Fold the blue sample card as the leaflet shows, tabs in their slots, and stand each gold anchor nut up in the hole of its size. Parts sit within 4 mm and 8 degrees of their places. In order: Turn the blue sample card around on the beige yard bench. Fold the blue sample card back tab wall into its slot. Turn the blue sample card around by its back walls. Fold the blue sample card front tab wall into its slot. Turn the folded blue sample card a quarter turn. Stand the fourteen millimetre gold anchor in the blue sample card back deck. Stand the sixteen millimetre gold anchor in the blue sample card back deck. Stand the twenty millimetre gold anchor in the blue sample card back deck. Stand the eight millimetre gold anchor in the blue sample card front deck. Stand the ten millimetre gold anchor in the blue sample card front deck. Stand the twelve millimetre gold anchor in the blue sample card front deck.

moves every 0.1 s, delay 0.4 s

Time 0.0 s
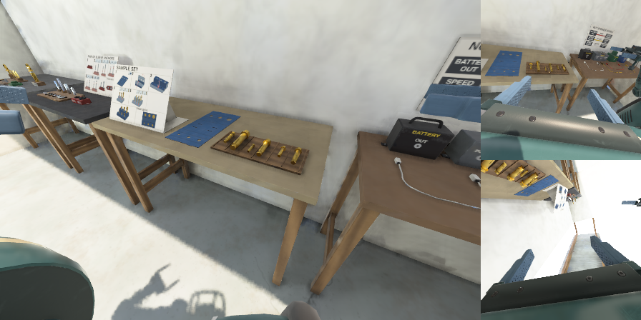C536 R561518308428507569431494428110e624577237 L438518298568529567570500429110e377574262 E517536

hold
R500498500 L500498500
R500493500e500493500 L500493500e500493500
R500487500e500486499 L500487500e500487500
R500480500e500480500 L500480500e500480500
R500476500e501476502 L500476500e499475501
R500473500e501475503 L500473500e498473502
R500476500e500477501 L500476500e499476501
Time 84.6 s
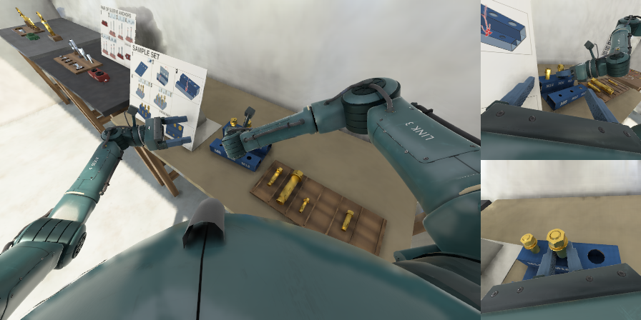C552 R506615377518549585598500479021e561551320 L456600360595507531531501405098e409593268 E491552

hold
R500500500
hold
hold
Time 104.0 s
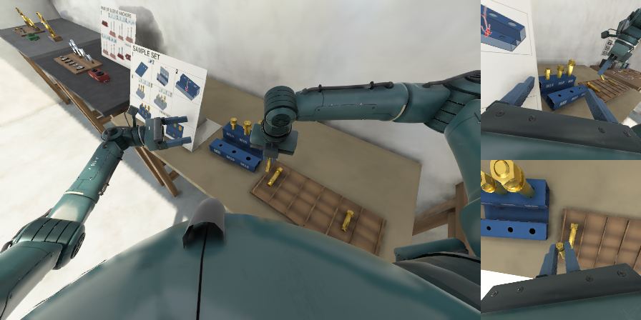C552 R521605334507597524597499475015e593544312 L456601360595507531531501405098e408593268 E491552

R470499525518491498500
R470500524518491498500
R470500523518491498500
R469501523518491498500e472501504
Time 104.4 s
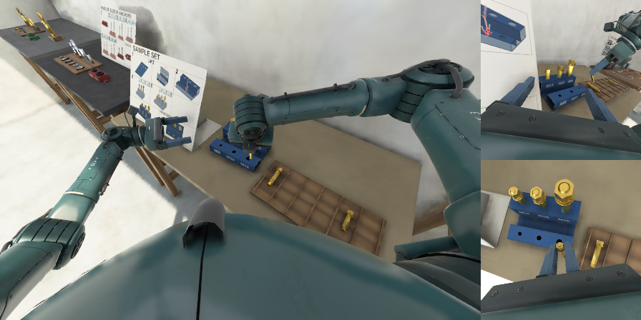C552 R506603347507586551599498488015e575542319 L456601360595507531531501405098e408593268 E491552

R470501523518491498500
R471502522518491498500
R473505520516492499500
R481512514511494499500
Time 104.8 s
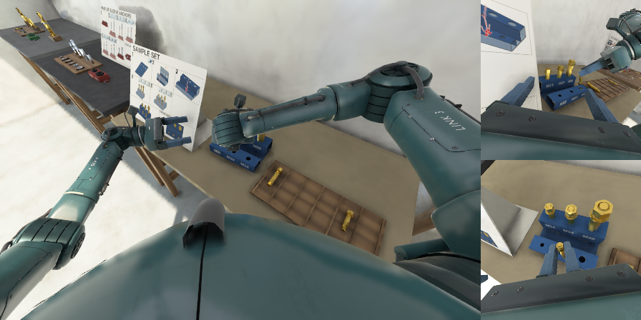C552 R495603355503572570600497499015e567544321 L456600360595507531531501405098e408593268 E491552

R490517507506496500500
R497514502
R500505501501500500500
hold
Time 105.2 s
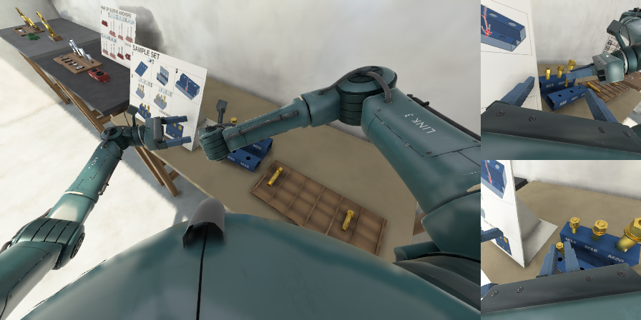C552 R483604364495553585599494510015e556546321 L456600360595507531531501405098e408593268 E491552

hold
hold
hold
hold
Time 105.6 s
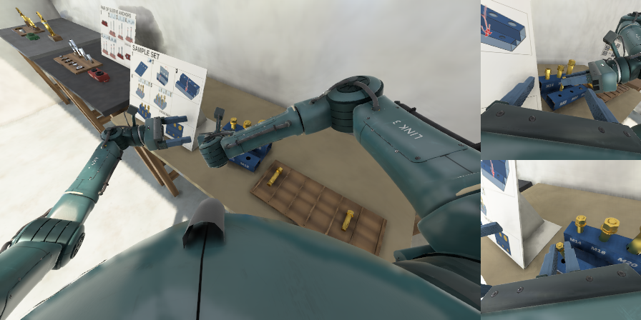C552 R481608365494550586599493511015e553550321 L456600360595507531531501405098e408593268 E491552

R497505499500500501500
R495509498e494502499
R496510498e494503499
R498508500
R500510500
R500509500
R500506499
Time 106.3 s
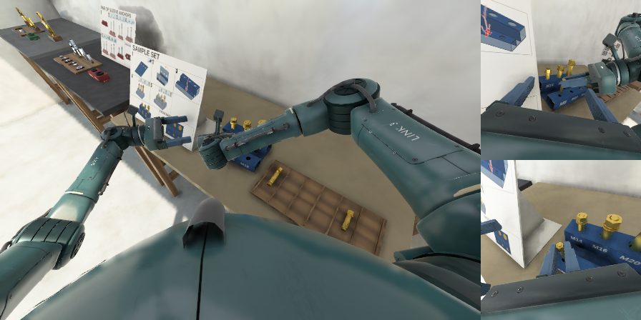C552 R480610365493550586599494511015e552551320 L456600360595507531531501405098e408593268 E491552

R500502500
hold
hold
R501504500499500504500
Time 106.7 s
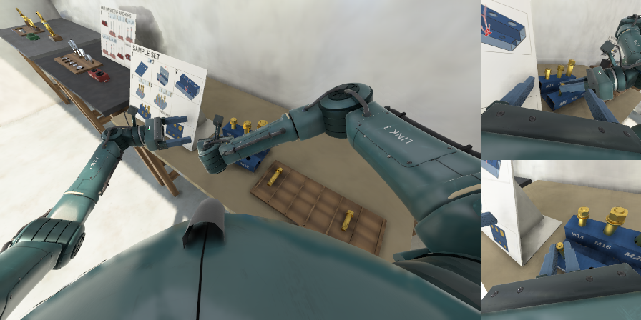C552 R480614365493550586599494511015e550553320 L456600360595507531531500405098e408593268 E491552

R502508500498500508500
R502512500
R501513500
R500512500
R500509500
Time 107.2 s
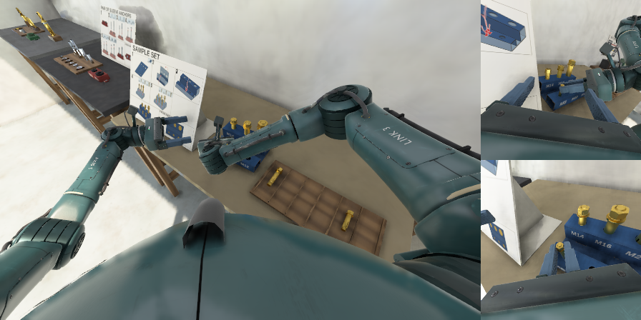C552 R480615365492550586599496511015e551554320 L456600360595507531531501405098e408593268 E491552

R500505500
hold
hold
R500502500499500500510
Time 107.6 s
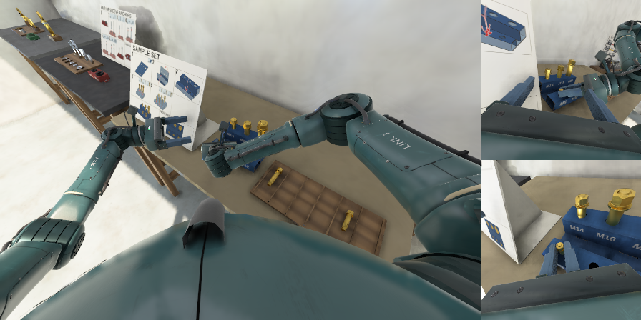C552 R481620365490551586599501511015e553558319 L456600360595507531531501405098e408593268 E491552

hold
R501502500
R501502500500500500500
R501501498e500498500
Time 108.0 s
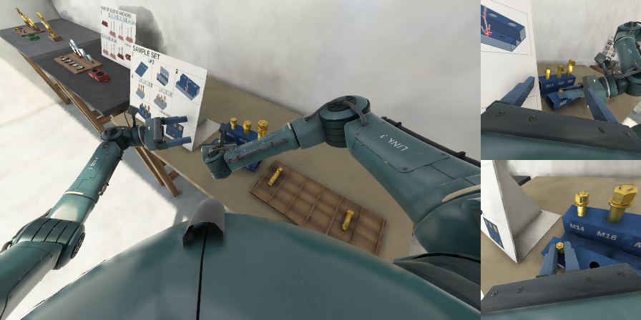C552 R480621365490550586599501511015e552558319 L456600360595507531531501405098e408593269 E491552

R502497487e502495501
R505491475498500500512e505493502
R513485469495502501500e514490503
R522482469492504501500
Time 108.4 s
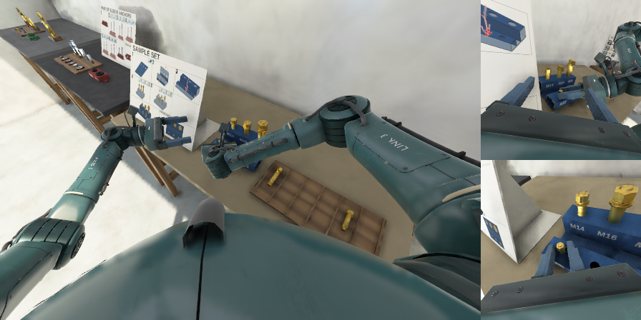C552 R480621365489550586599501512025e552558319 L456600360595507531531501405098e408593269 E491552

R530484473488506501500
R536486478484508501500
R539487481483509501500e537484498
R539487482483508501500e537482496
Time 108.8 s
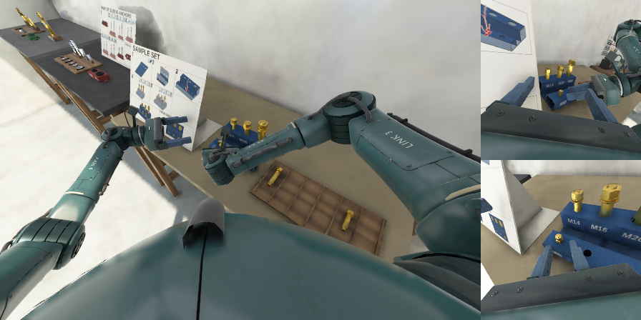C552 R484617355490554584599503510037e558554320 L456600360595507530531500405098e408593268 E491552

R538487481482508501500
R538487481482508502500
R539488480482509502500
R540489480482509502500
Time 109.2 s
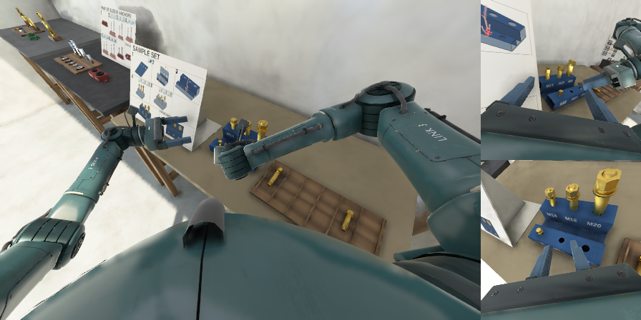C552 R497611346496568573600505500037e569551320 L456600360595507531531501405098e408593268 E491552

R540490479483508502500
R540492479483508502500e539489479
R540495479482508503500e539491475
R540497479482508504500e538494471
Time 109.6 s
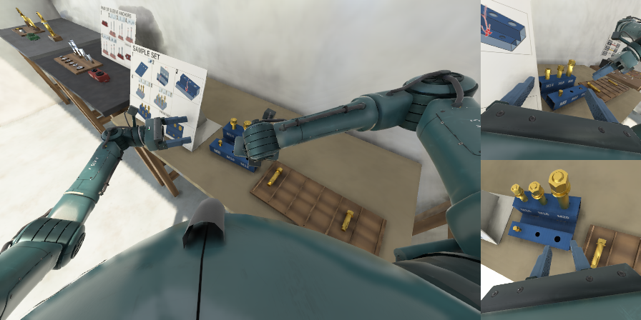C552 R513606338502584554599506488037e585545316 L456601360595507531531501405098e408593268 E491552

R541499478483508504500e539496467
R542502477483508504500e537497464
R542504477484508505500
R542506477484508506500
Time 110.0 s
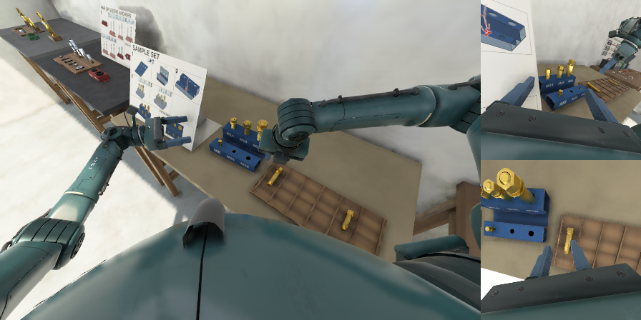C552 R531603329503596528596505474037e606541304 L456600360595507531531500405098e408592268 E491552

R542510477484508507500
R542512477484508507500
R543514477484508507500
R543514477485508507500
